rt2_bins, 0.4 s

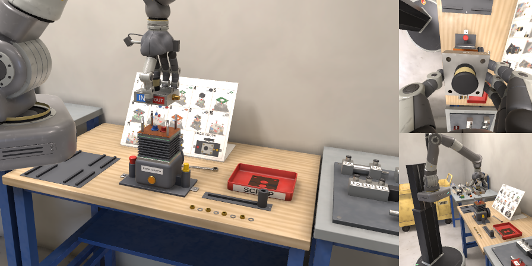R 443 218 1079, 0 1 -100, 69 72 0, 83, tips 0 -56 176, 30 51 178, 0 51 178, -30 51 178. Base. Camera 46 -879 1354, 42 85 -33, 90 -43 4

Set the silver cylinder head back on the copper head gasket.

0 131 122 107 128 128 128 140 128 128 128 128 128 128 128 128 128 128 128 128 128 128 128
